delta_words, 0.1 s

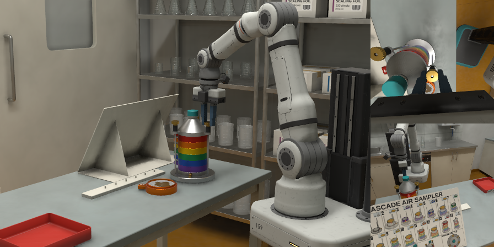R 84 404 1966, -1 100 0, 78 1 -63, 24. Base. Camera 621, 0 20 98, 100 0 0

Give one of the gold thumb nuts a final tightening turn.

R left 1 near 1 cw 8 close 24 B500500500
